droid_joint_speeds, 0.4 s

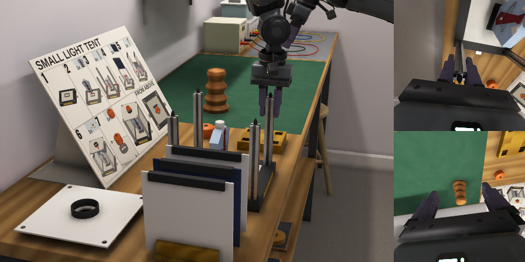R joints -18 14 -14 136 27 -94 -7, 366 -233 268, 37 1 -93, 0 100 1, 94. L joints 85 40 -125 115 -55 -19 71, 347 205 175, 0 0 -100, 100 0 0, 24. Torso joints 726. Base. Camera 151 1441 606, 28 -89 -36, -95 -30 -1

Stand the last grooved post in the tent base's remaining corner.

[0.00, 0.00, 0.00, 0.00, 0.00, 0.00, 0.00, 0.00, -0.04, -0.01, -0.01, -0.02, 0.03, -0.04, -0.01, 1.00, 0.000, 0.000, 0.000, 0.000]
